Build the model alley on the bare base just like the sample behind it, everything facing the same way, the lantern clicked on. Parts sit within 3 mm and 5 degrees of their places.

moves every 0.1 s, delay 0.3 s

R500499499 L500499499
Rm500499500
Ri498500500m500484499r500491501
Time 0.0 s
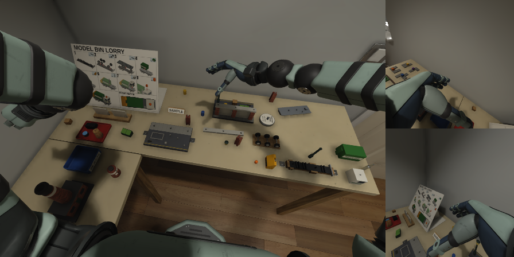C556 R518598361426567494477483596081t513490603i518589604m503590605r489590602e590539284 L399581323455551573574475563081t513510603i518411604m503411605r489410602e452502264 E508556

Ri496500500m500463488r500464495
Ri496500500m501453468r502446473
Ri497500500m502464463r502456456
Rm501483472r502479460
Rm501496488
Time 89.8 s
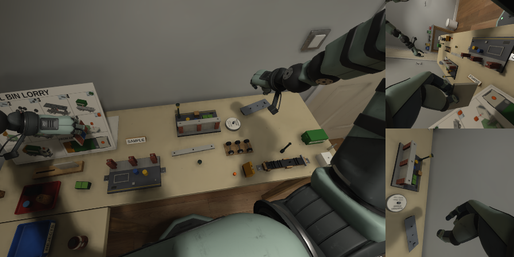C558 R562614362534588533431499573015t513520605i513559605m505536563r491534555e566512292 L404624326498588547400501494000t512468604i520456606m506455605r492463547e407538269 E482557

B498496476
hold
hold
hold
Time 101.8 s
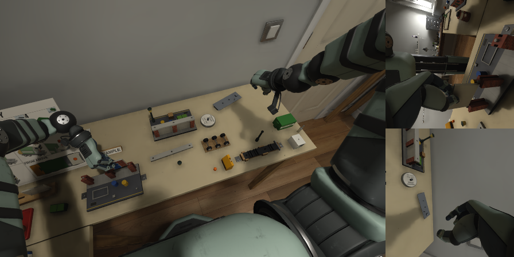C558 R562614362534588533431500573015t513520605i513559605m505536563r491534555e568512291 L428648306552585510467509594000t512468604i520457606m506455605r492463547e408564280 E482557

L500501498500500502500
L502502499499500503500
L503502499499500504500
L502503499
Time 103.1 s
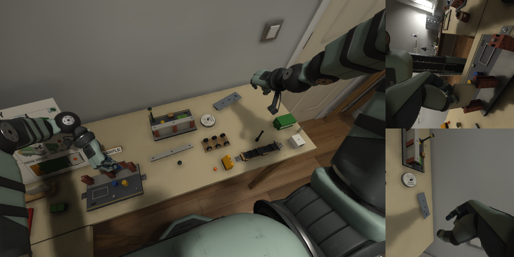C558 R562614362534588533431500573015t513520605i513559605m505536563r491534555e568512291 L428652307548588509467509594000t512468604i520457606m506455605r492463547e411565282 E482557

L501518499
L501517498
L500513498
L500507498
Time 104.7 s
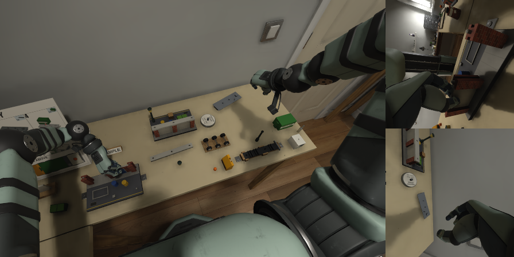C558 R562614363534588533431500573015t513520605i513559605m505536563r491534555e568512291 L428663307547588509466509594004t512471604i520454606m506453605r492463547e411576283 E482557

Lt500501500i500496499m500497500r500502506
Lr500501505 E507500
Lm500501500r500500504 E528498
E559496
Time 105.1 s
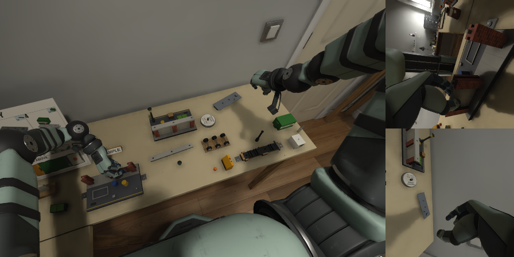C558 R562614362534588533431500573015t513520605i513559605m505536563r491534555e568512291 L428663307547588509466509594018t512476604i519446605m506446605r492466551e411576283 E482557

Li501501500 E593494
L500499498 E623492
E644491
E653490
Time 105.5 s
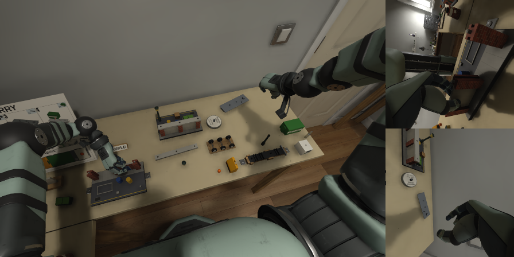C557 R585615349539588526446500584015t513520605i513559605m505536563r491534555e578512277 L443664318548588500484509598016t512475604i520446605m506447605r492466555e422576298 E492557

E649490
E633491
E607493
E572495
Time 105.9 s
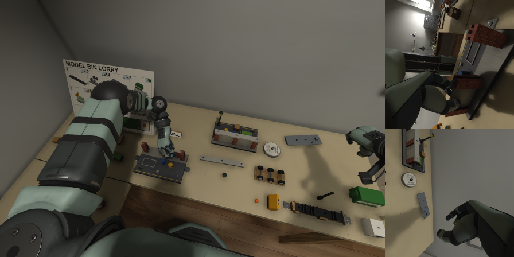C555 R633615289547588502496500600015t513520605i513559605m505536563r491534555e590513231 L495664335541588476537509593015t512475604i520447605m506447605r492466555e467577328 E523555

hold
hold
hold
hold
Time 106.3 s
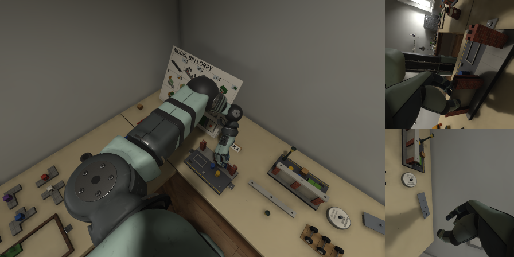C553 R645616227543588482539500592015t513520605i513559605m505536563r491534555e582513192 L540665327527588461572509568015t512475604i520447605m506447605r492466555e511577333 E548553

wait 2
L498498499i500499500m500499500
L498490499500499500500t500504500i500495500m500496500
L497482501500498500500t500505500i500494500m500495500
L495481504500493499500
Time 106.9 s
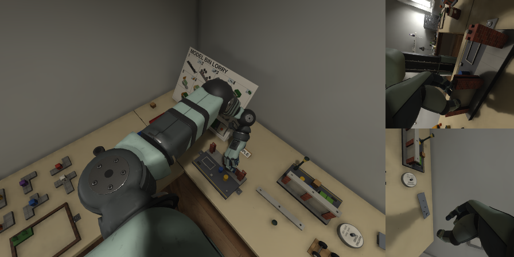C553 R644616222543588481542500591015t513520605i513559605m505536563r491534555e581514190 L543665325525588460575509566015t512475604i520447605m506447605r492466555e514577333 E550553

L491486507500488499500
L489490510500483500500
L488493511500481500500
L488494512500480500500
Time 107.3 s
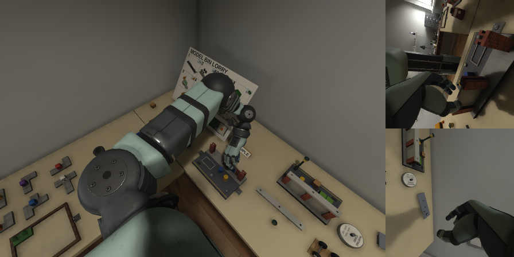C553 R644616222543588481542500591015t513520605i513559605m505536563r491534555e580514190 L541658327530588462568508573025t512479604i520441605m506442605r492466555e512570334 E550553

L488495512501480499500
L488495512501480499500
L488496511501480500500
L488496511500480500500
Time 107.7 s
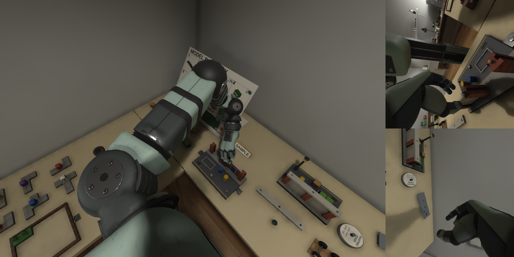C553 R645616222543588481542500591015t513520605i513559605m505536563r491534555e581514190 L538656332538588471549508587026t512480604i520441605m506442605r492466555e506564337 E550553

L489496511500480500500
L489497512500480500500
L489497512501480500500
L489498511501480500500
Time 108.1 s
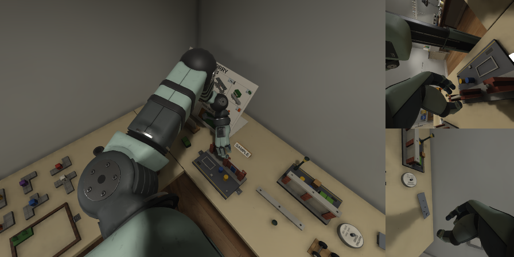C553 R645616222543588481542500591015t513520605i513559605m505536563r491534555e581514190 L534655337545588483522507597026t512480604i520441605m506442605r492466555e500560340 E550553

L490497511501480500500
L489498512501480500500
L489498512501480500500
L489498512500480500500e480494504
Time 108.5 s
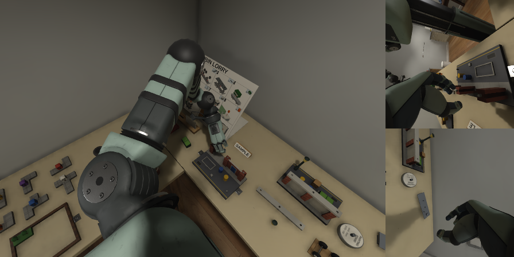C553 R645616222543588481542500591015t513520605i513559605m505536563r491534555e581514190 L530654343547588497493507600026t512480604i520441605m506442605r492466555e493556342 E550553

L490498511500480500500e480493503
L490498511501480500500
L490498511501480500500
L490498512501480500500
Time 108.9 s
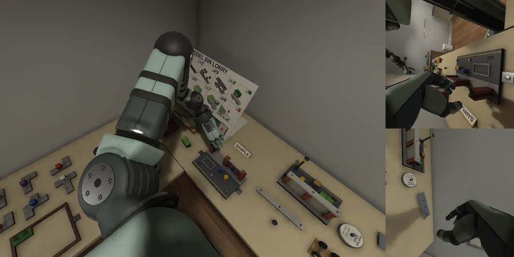C553 R645616222543588481542500591015t513520605i513559605m505536563r491534555e581514190 L526653349546588511465506593026t512480604i520441605m506442605r492466555e485552343 E550553

L491499512501480500500
L491499512500480501500
L490499511500480501500
L490499511501480500500
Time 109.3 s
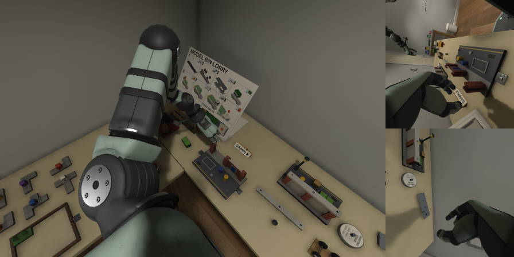C553 R645616222543588481542500591015t513520605i513559605m505536563r491534555e581514190 L521653355539588526437505577026t512480604i520441605m506442605r492466555e479550343 E550553

L490499512501480500500
L491499512501480500500
L491499512500480501500
L491499512500480501500
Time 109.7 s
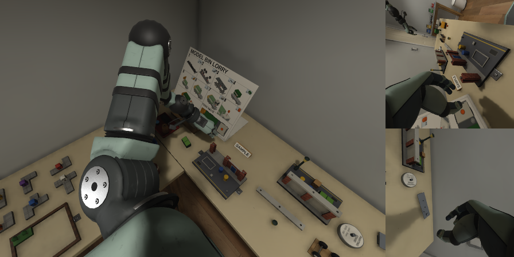C553 R645616222543588481542500591015t513520605i513559605m505536563r491534555e581514190 L517653361530588536417505556026t512480604i520441605m506442605r492466555e475548343 E550553

L491499512501480501500
L491500512501480500500
L491500512500480500500
L491500512500480500500
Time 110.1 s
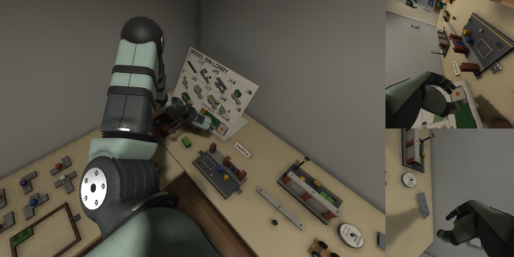C553 R645616222543588481542500591015t513520605i513559605m505536563r491534555e581514190 L514653366518589542406504534026t512480604i520441605m506442605r492466555e473546343 E550553

L491500512500480501500
L491500513500480501500
L492500513500480501500
L492500513501481501500
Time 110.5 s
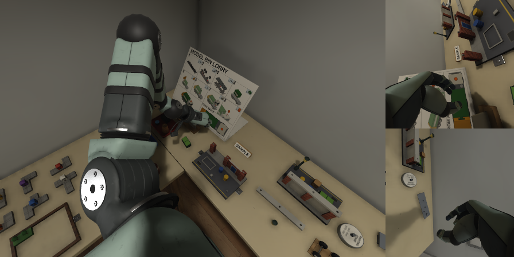C553 R645616222543588481542500591015t513520605i513559605m505536563r491534555e581514190 L509653372503589546400503502026t512480604i520441605m506442605r492466555e472545342 E550553

L491501513501481501500
L490502513500480500500e506498499
L491502513500480500500e506499499
L491502513500480500500e509499499
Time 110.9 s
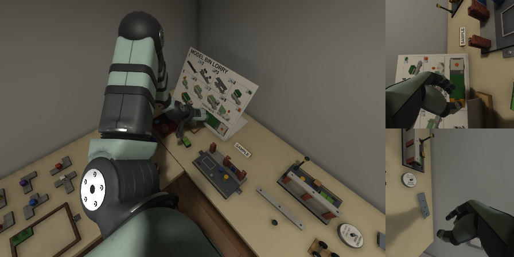C553 R645616222543588481542500591015t513520605i513559605m505536563r491534555e581514190 L506654377491589545403502477026t512480604i520441605m506442605r492466555e474543342 E550553

L491503513500480501500e511502500
L493504511500482501500
L494505509500485501500
L495508506500490500500
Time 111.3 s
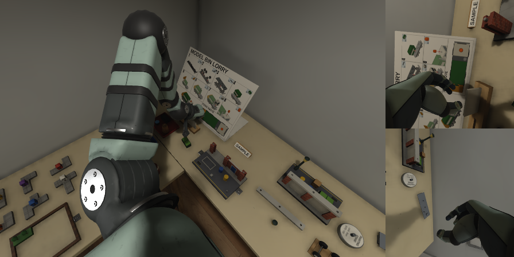C553 R645616222543588481542500591015t513520605i513559605m505536563r491534555e581514190 L502655383478589540413501450026t512480604i520441605m506442605r492466555e477543341 E550553

L497510503500495500500
L498507500
L499503499
hold
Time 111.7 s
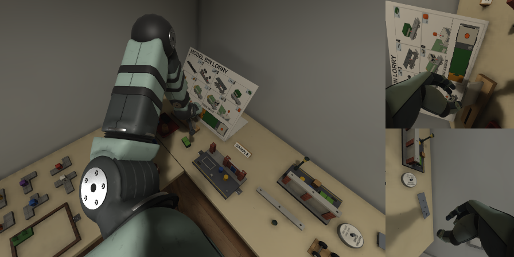C553 R645616222543588481542500591015t513520605i513559605m505536563r491534555e581514190 L500658387470589535424500435026t512480604i520441605m506442605r492466555e480547342 E550553

L499500499
hold
hold
hold
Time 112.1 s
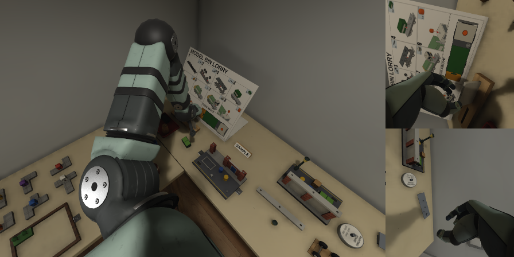C553 R645616222543588481542500591015t513520605i513559605m505536563r491534555e581514190 L499660387470589535424500434026t512480604i520441605m506442605r492466555e480547343 E550553

hold
L500499499
hold
L501499499
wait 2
L499500499
L499501499t501498500i500501500m500502500
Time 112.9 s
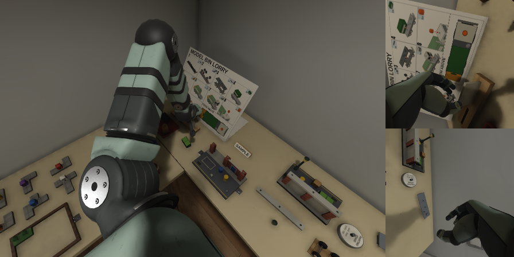C553 R645616222543588481542500591015t513520605i513559605m505536563r491534555e581514190 L500660387470589535424500434026t512480604i520441605m506442605r492466555e480548343 E550553

L499507499500499500500t501495500i500505500m500505500
L499513500
L499516500t500496500i500505500m500505500
L500514499501500500500t500497500i500505500m500505500
L500508498t500497500i500505500m500505500
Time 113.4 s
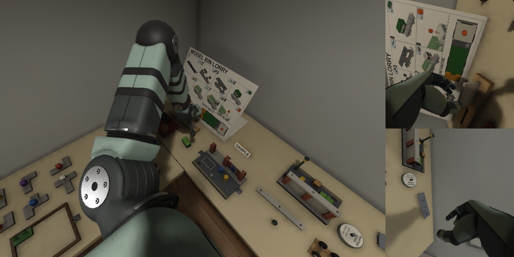C553 R645616222543588481542500591015t513520605i513559605m505536563r491534555e581514190 L500662387469589535425500434020t513477604i520444605m506445605r492466555e481550344 E550553

L499502499t500496500i500505500m500505500
L499499499500500500500t500496500i499505500m500506500
L499499499t500496500i499505500m500506500
Lt500496500i500505500m500505500
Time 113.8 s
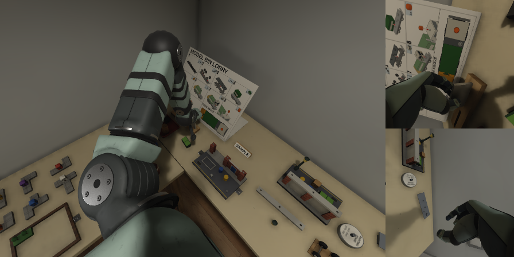C553 R645616222543588481542500591015t513520605i513559605m505536563r491534555e581514190 L500667387469588535425500434010t513473604i520450605m506451605r492466555e482554344 E550553

Lt500501500i500505500m499501499
Lt501485495i499506497m499507496r500500499
Lt503471485i497512493m498514491r500500497
Lt506462477i495516490m498518489
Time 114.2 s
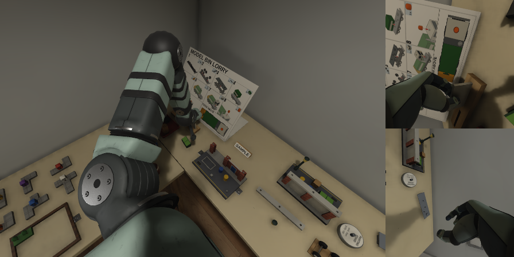C553 R645616222543588481542500591015t513520605i513559605m505536563r491534555e581514190 L500667387469588535425500434004t513471605i520455606m506455606r492466555e482554344 E550553

Lt505464478
Li494517491m498519488r500500498
Lr500500498
Lm498519488r500500498
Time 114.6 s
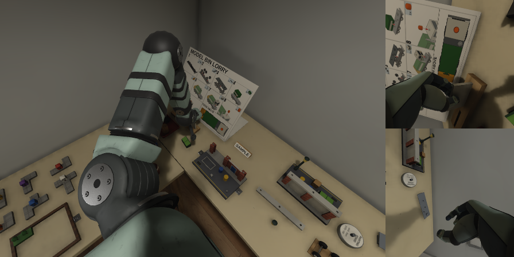C553 R645616222543588481542500591015t513520605i513559605m505536563r491534555e581514190 L500667387469588535425500434000t513468604i521456605m506456605r492466552e482554344 E550553

hold
L499497499i495518491r500500498
L499487499
L500477498500502500500
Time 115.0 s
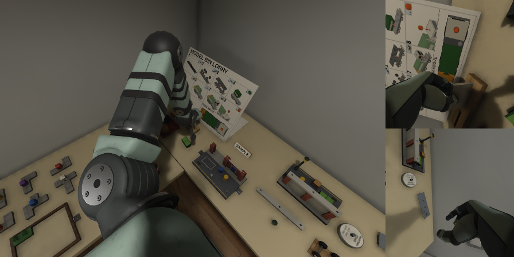C553 R645616222543588481542500591015t513520605i513559605m505536563r491534555e581514190 L500667387469588535425500434000t513468604i521456605m505456605r492466550e482554344 E550553

L501473495500507500500i496518490r500499498
L503476492500513500500
L504481490500517500500e488484495
L504485489501518500500
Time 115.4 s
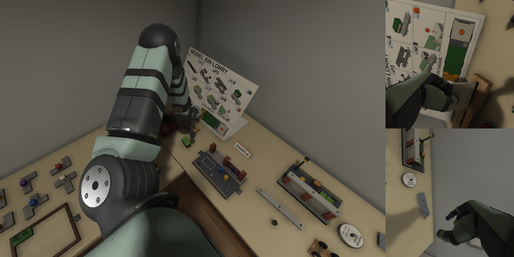C553 R645616222543588481542500591015t513520605i513559605m505536563r491534555e581514190 L500660386471588536422500437000t513468604i519455605m505456605r492466548e480547342 E550553

L504489489500519500500
L504490489500520500500
L504491489500520500500
L505492489500519499500
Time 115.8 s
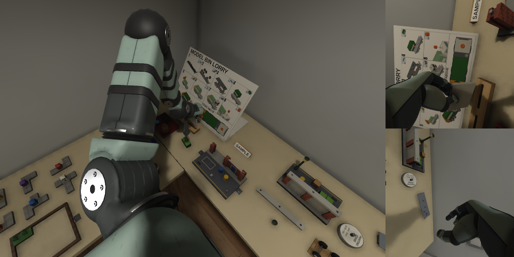C553 R645616222543588481542500591015t513520605i513559605m505536563r491534555e581514190 L503653382482588544407500462000t513468604i519455605m505456605r492465547e476542341 E550553

L505493489500519499500
L504493489501520500500
L504493490501520500500
L505494490500519500500
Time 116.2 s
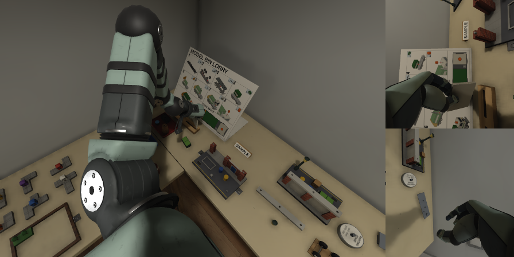C553 R645616222543588481542500591015t513520605i513559605m505536563r491534555e581514190 L505650378496588547401501489000t513468604i519455605m505456605r492465547e472541340 E550553

L505495489500519500500
L504495489500520500500
L504495489500519499500
L505495489500519499500
